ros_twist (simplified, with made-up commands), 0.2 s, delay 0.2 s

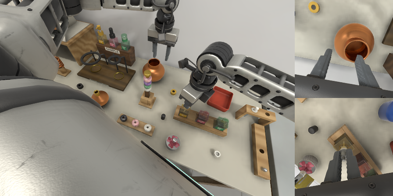R 373 56 105, 0 0 -100, 98 -18 0, 11. L 500 269 143, 0 0 -100, -24 97 0, 46. Base. Head 37 57. Camera 96 42 501, 43 33 -84, 60 -80 0

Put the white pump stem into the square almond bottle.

right_twist: {linear: {x: 0.001, y: 0.000, z: -0.018}, angular: {x: 0.00, y: 0.00, z: 0.00}}
right_gripper: {position: 0.008}
left_twist: {linear: {x: 0.000, y: 0.000, z: 0.000}, angular: {x: 0.00, y: 0.00, z: 0.00}}
left_gripper: {position: 0.046}
cmd_vel: {linear: {x: 0.000, y: 0.000}, angular: {z: 0.00}}
head: {pan: 0.00, tilt: 0.00}
